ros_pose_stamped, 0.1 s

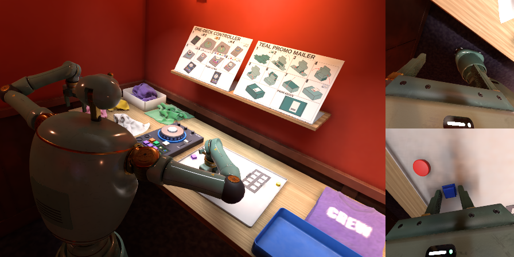R 383 -402 22, -1 0 -100, 93 -36 -1, 40. L 366 399 199, 0 1 -100, 0 -100 -1, 110. Base. Camera -504 -637 826, 81 32 -49, 42 -90 11
right_pose: {position: {x: 0.3828, y: -0.4023, z: 0.0223}, orientation: {x: -0.824, y: -0.566, z: 0.001, w: 0.003}}
right_gripper: {position: 0.0398}
left_pose: {position: {x: 0.3663, y: 0.3990, z: 0.1990}, orientation: {x: -1.000, y: -0.001, z: 0.001, w: 0.003}}
left_gripper: {position: 0.1100}
base: {forward: 0.0000, left: 0.0000, turn_left: 0.000}

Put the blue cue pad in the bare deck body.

right_pose: {position: {x: 0.3822, y: -0.4024, z: 0.0216}, orientation: {x: -0.824, y: -0.566, z: 0.001, w: 0.003}}
right_gripper: {position: 0.0000}
left_pose: {position: {x: 0.3665, y: 0.3991, z: 0.1989}, orientation: {x: -1.000, y: -0.001, z: 0.001, w: 0.003}}
base: {forward: -0.0002, left: 0.0000, turn_left: 0.000}
